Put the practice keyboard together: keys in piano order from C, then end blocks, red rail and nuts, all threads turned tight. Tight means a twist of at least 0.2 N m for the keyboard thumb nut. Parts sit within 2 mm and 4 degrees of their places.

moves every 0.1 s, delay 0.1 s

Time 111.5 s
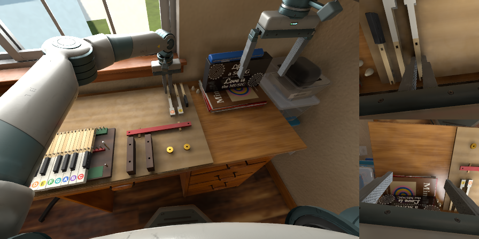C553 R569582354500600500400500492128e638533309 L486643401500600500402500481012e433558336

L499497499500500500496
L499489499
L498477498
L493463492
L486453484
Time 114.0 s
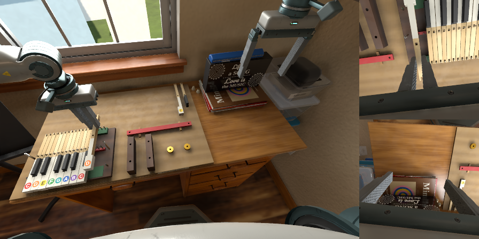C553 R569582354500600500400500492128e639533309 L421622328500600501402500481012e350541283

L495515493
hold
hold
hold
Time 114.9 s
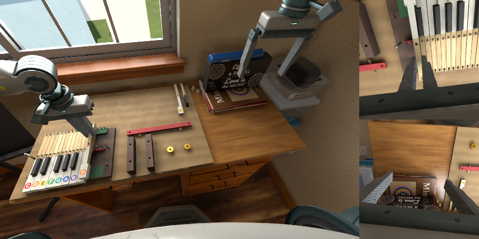C553 R569582354500600500400500492128e639533309 L417627324500600500402500481012e347544279

L500512500
L500517499
L500519499499500500510
L500514499500500500507
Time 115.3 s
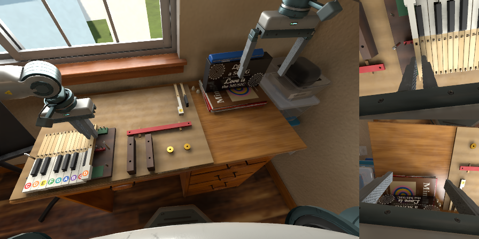C553 R569582354500600500400500492128e639533309 L417632325500600500402500481012e347546280

hold
hold
L501498499
L502489500
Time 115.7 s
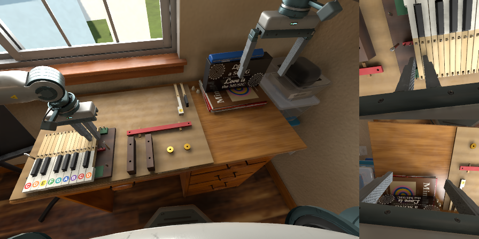C553 R569582354500600500400500492128e639533309 L417634325500600500402500481019e347548280

L506481504
L520480517e515487524
L535486531e529487544
L547493542e541489558
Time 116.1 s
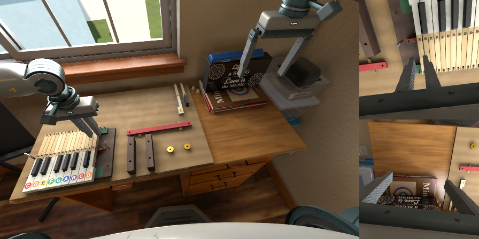C553 R569582354500600500400500492128e639533310 L421630328500600500402500481019e349546282

L553497547e546493560
L555500548e551498559
L556500548e553499555
L555501548e555500551
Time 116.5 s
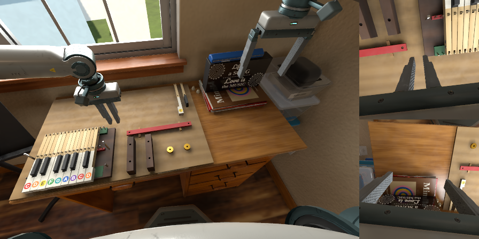C553 R569582354500600500400500492128e639533309 L437629343500600499402499481019e362543301

L555501548
L555501549
L555501548
L555502548
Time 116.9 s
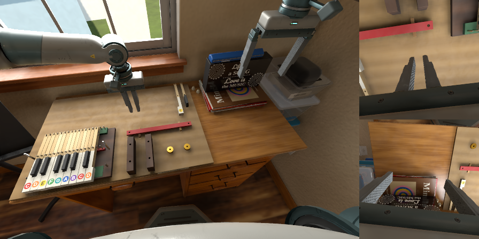C553 R569582354500600500400500492128e639533309 L455629359499600499402499481019e381543317

L554502548
L554501549
L554501549e568508526
L554501549
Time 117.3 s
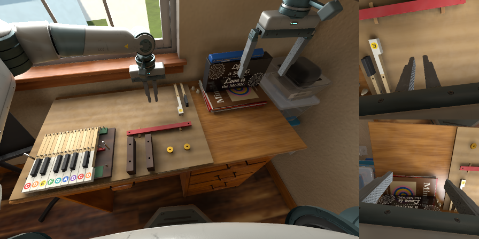C553 R569582354500600500400500492128e639533309 L473630374500600499402499481019e401545328

L554501549
L554501548
L553502548
L548503544
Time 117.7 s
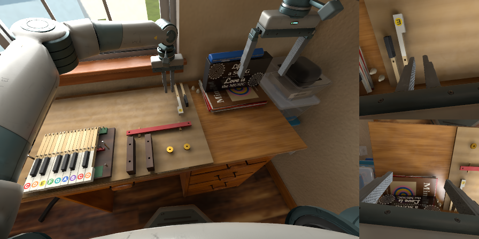C553 R569581354500600500400500492128e638533309 L491631391500600499402499481019e425548335

L542505539
L530511529
L519517518
L508517508
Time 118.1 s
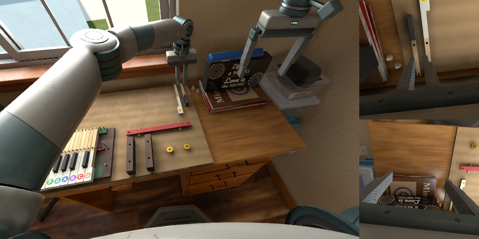C553 R569582354500600500400500492128e638533309 L505633403500600499402500481019e451554336

hold
hold
hold
hold
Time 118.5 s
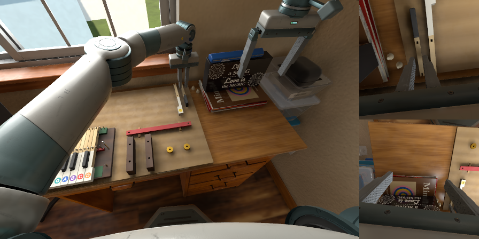C553 R569581354500600500400500492128e638533309 L506637404500600500402500481019e457558335

L499499499
hold
L498501499
L498506498500501499500
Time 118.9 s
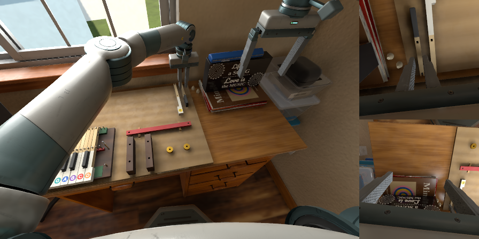C553 R569581354500600500400500492128e638533309 L506637405500600500402500481019e457558335

L497511498
L497514498
L498513498
hold
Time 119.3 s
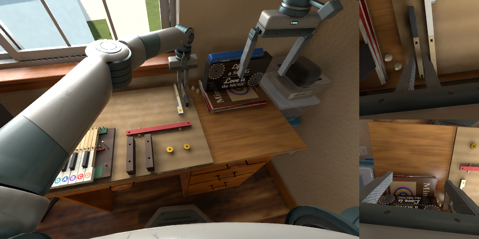C553 R569581354500600500400500492128e638533309 L506641405501600500402500482019e457560335

L499503498
L499500498
L499499498500500500489
L499499498
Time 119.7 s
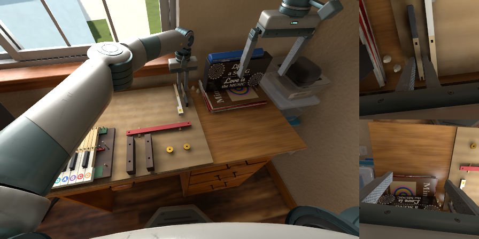C553 R569581354500600500400500492128e638533309 L506642405500600500402500482019e457561335

hold
hold
L499495498500500500497
L499486498500500500504
L496473496
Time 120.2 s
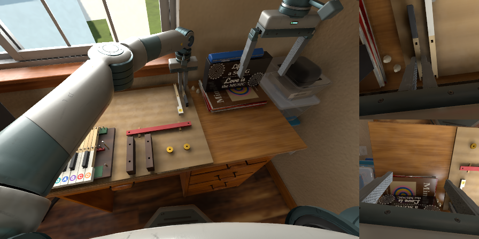C553 R569581354500600500400500492128e638533309 L506642405500600500402500482012e458562335

L490459490
L480454481
L469460471
L459470461
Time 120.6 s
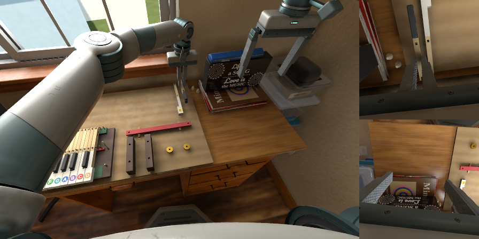C553 R569582354500600500400500492128e638533309 L503632403500600500402500482012e450554336

L453479455
L449482451e424478489
L448485450e428480485
L447488449
